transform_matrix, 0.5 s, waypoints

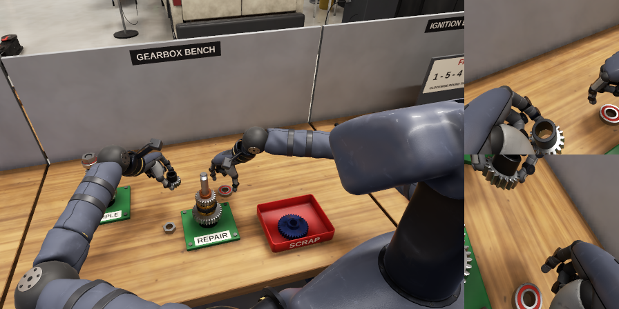R 650 18 889, -2 1 -100, 87 50 -1, 46, tips 15 5 124, 15 89 125, 6 44 74, -10 41 65, -22 40 58. L 658 179 950, -13 -45 -88, -96 29 0, 25, tips 15 -20 124, 16 -75 125, 6 -44 64, -10 -41 57, -22 -41 52. Camera -64 255 1572, 75 -28 -61, -37 -93 -2
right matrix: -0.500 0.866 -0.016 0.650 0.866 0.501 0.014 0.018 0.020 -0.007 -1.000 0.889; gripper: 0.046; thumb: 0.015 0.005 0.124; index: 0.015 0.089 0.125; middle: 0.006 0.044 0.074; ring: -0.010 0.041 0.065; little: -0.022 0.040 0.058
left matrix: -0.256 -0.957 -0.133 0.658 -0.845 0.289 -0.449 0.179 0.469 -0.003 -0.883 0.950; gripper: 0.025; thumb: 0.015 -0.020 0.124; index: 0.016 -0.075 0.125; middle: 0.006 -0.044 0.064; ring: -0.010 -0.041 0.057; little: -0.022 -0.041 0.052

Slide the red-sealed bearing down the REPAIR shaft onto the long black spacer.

right matrix: -0.501 0.866 0.000 0.653 0.866 0.501 -0.003 0.016 -0.003 -0.001 -1.000 0.879; middle: 0.006 0.043 0.073; ring: -0.010 0.040 0.066; little: -0.021 0.040 0.059
left matrix: -0.257 -0.957 -0.136 0.598 -0.844 0.291 -0.450 0.138 0.470 -0.001 -0.883 1.045; gripper: 0.010; thumb: 0.016 -0.037 0.121; index: 0.017 -0.058 0.122; middle: 0.006 -0.045 0.062; ring: -0.010 -0.044 0.055; little: -0.022 -0.042 0.051
